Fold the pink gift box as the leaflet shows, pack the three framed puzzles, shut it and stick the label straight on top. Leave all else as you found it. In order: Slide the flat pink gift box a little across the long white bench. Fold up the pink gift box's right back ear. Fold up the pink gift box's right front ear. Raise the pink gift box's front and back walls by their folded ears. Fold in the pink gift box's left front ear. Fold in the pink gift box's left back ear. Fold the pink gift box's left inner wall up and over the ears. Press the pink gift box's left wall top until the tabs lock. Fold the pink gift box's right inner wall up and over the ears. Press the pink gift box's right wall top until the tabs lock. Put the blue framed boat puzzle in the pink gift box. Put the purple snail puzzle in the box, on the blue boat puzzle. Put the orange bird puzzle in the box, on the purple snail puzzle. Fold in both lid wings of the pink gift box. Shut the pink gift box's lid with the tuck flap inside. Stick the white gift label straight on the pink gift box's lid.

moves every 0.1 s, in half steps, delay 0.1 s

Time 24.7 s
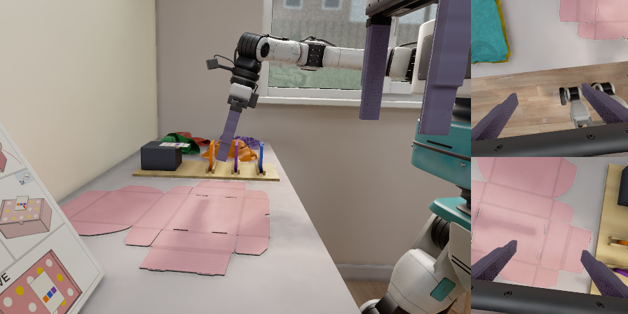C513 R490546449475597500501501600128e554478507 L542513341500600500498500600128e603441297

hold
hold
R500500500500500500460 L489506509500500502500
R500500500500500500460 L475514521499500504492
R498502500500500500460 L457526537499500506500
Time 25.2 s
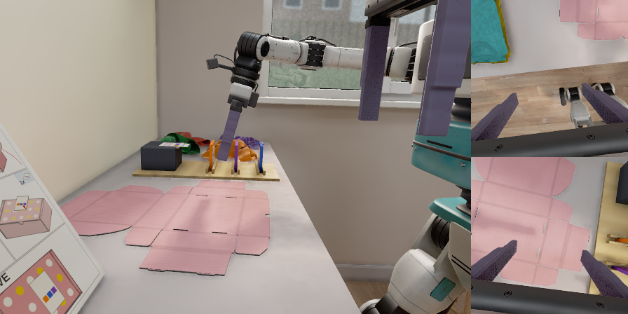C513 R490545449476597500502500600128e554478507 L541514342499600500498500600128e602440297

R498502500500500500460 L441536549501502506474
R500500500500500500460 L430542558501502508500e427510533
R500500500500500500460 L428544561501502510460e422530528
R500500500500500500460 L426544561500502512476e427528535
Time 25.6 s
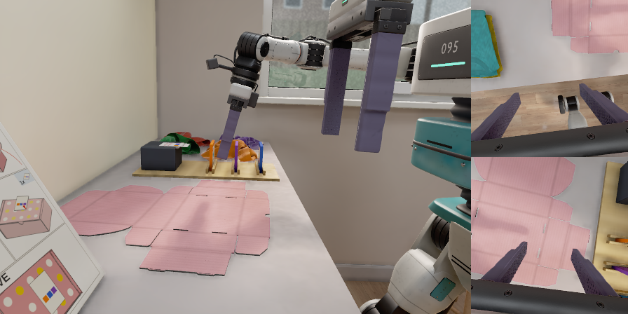C513 R490546449476597500502500600080e554478507 L530521351495600500499500600107e590439305

R500502500500500500460 L426544561500502512476e434522546
R500500500500500500460 L425542563501502510500e434534544
L425544563501502510482e426580525
L437536550503500510500e437602506
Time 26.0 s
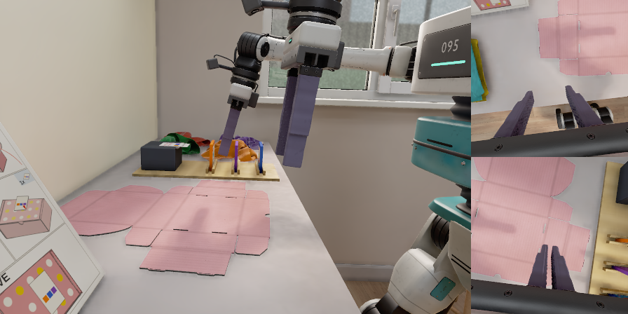C513 R490546449476597500502500600000e554478507 L514530365488599499500501600064e574446314

L465520524e468566498
Le495522495
L500498500
L500500500500500502500
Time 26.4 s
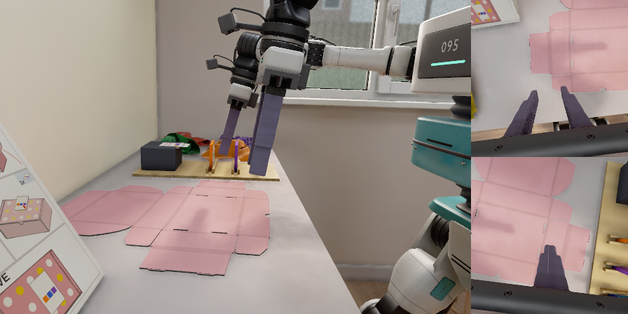C513 R490546449476597501502500600000e554478507 L505535372484599500500500600046e565460315

hold
hold
L500500498
L499498494
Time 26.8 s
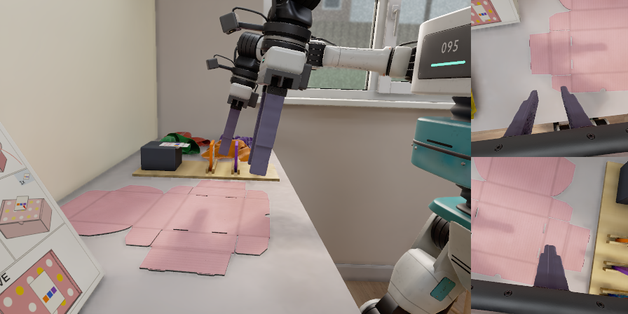C513 R490546449476597500502500600000e554478507 L505535372483599500500500600046e566460315

L499494490500500502500
L498490484499502504500e511488489
L497488477499502506500e516482488
L496484471499500506500e520480484
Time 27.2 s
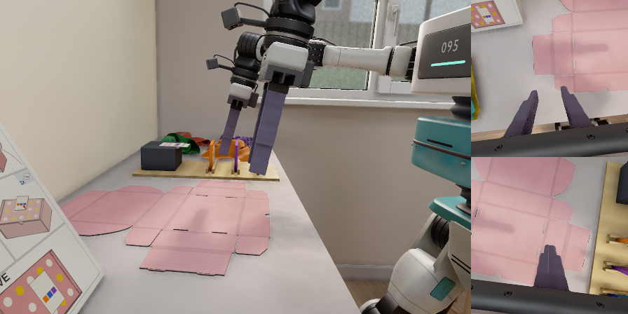C513 R490546449476597500502500600000e554478507 L505534369481598500501500600046e567459314

R500500500 L496482465499500506500e524478483
L495480461499502508500e529476479
L497478457499502508500e533476476
L500476454501500508500e540476473
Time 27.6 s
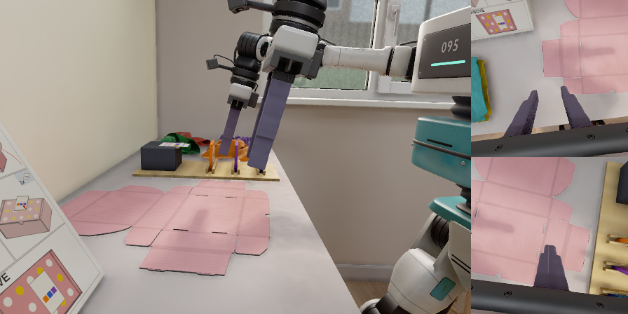C513 R490546449476597500502500600000e554478507 L504530362477597500501501600046e572454310

L502474452503500508500e544476471
L504474450503502510500e550476470
L509472449503502510500e554478469
L513474449505500511500e559482467
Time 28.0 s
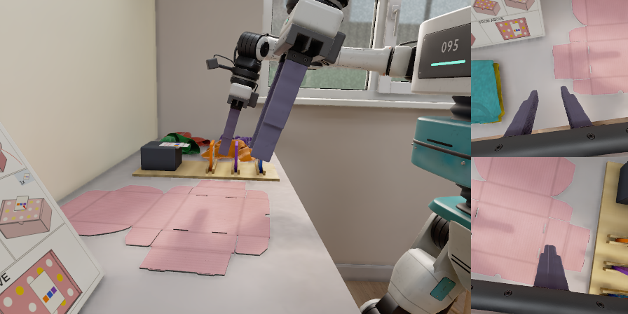C513 R490546449476597500502500600000e554478507 L505524350469595502503499600046e582449303

L514476453506502513500e563486468
L517478458508502513500e567492466
L521478464513502512500e567500466
L522482473514504514500e569506466
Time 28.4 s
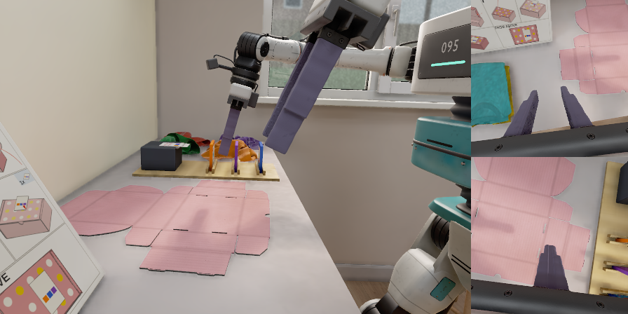C513 R490546449476597500502500600000e554478507 L508519341460591508504493600046e596446296

L523484481516506514500e569514466
L524486489518506514500e567522466
L523488495520504517500e565532468
L519490496522502517500e560542469
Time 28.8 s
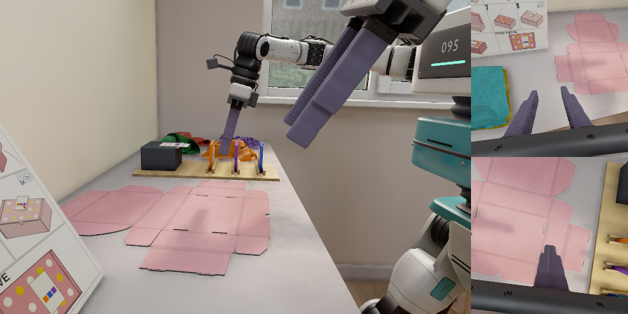C513 R490546449476597500502500600000e554478507 L513515337450584522510480598046e611449288

L513492494524498515500e554554471
L506498487527494511500e546566472
L499506478530490506500e536574474
L492520471530486502500e521586478
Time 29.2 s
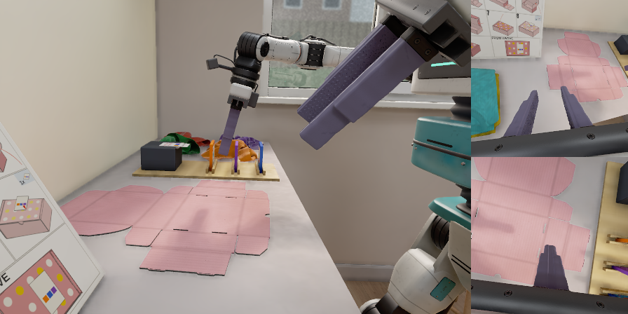C513 R490546449476597500502500600000e554478507 L516514335441572536510463592046e623461281

L485536472529482496500e506596483
L480552479530482490500e487598488
L477564493528486483500e472598496
L474572515525492481500e459596505
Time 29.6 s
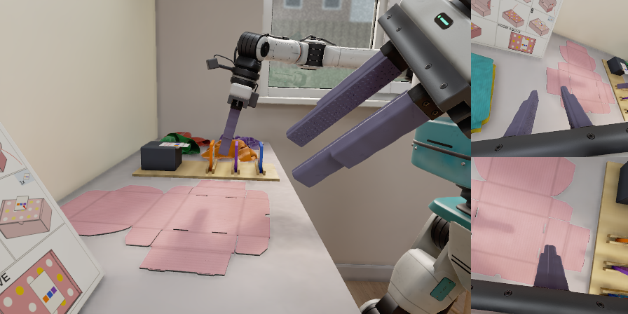C513 R490546449476597500502500600000e554478507 L512523330440566545497443582046e625481277

L471572539521496478500e444584513
L470570561519502478500e429572521
L470562579513506477500e420558528
L474556593507510479500e413546535
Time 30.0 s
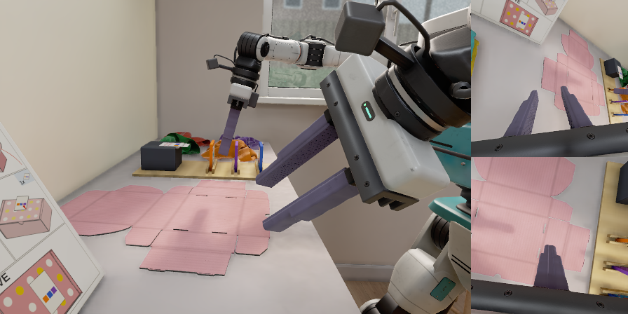C513 R490546449476597501502500600000e554478507 L506537338448567554487432572046e613500280

L477548600503514480500e410532541
L479542602496516481500e410518545
L481532598490518485500e409504549
L486526593485518488500e413492551
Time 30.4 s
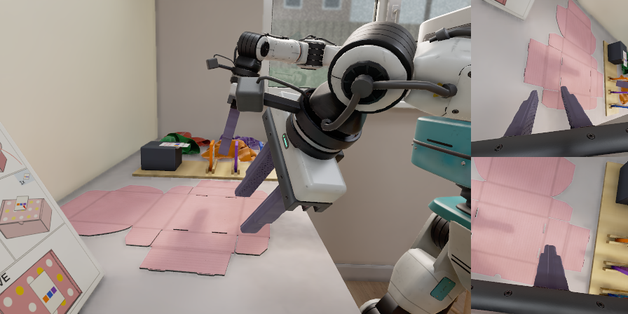C513 R490546449476597501502500600000e554478507 L501549362467574559484434573046e593508289

L489520585481518490500e418482554
L491516573477516491500e422472557
L490510561474514495500e430464556
L488506549472514496500e438460557
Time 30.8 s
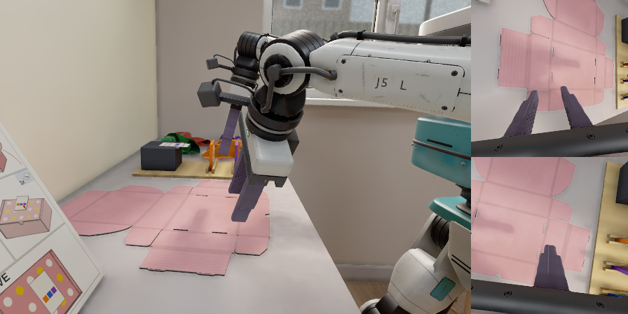C513 R490546449476597501502500600000e554478507 L498553380481584551490447584046e575504301

L487500537470512500500e445454555
L484496528469510502500e455452551
L484492518469506504500e461450550
L483488510471504504500e468454548
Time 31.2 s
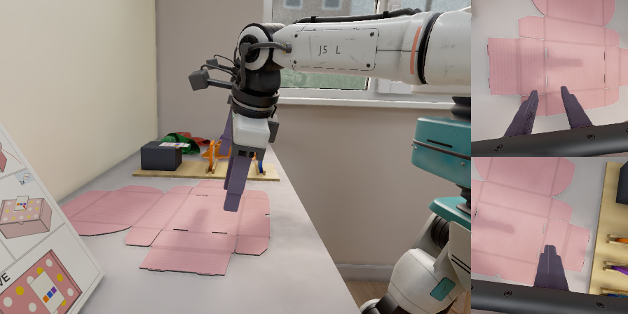C513 R490546449476597501502500600000e554478507 L495553387484593532498467594046e562495313

L481486504473504507500e474456543
L482484500475504507500e479460538
Re500500500 L482482498479502507500e483464536
L484482496481500506500e488468531
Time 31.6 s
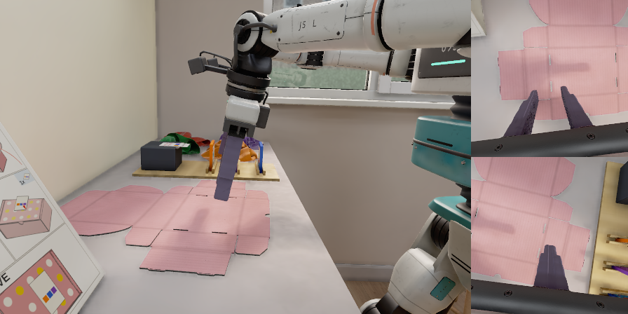C513 R490546449476597501502500600000e554478507 L491550388481597513501487599046e556485323

L486484496483500506500e491474527
L486486496487500506500e493476521
L490490497491500505500
L494492497494500501500
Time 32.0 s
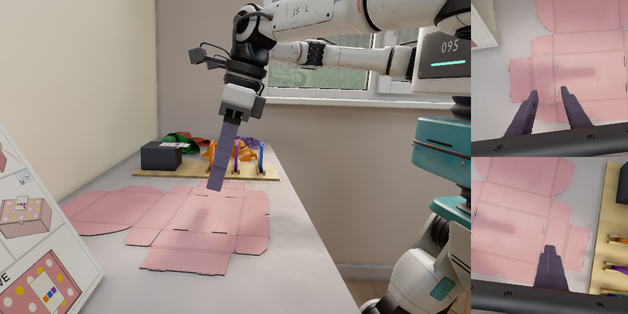C513 R490546449476597501502500600000e554477507 L488546387476597502502498600046e554479329

hold
hold
L500500500500500500460
L500500500500500500460
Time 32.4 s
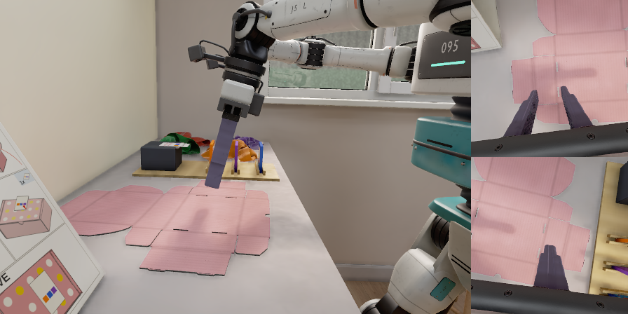C513 R490546449476597500502500600000e554478507 L488546387476597500502500600046e554478331

L500500500500500500460
L500500500500500500469
hold
hold
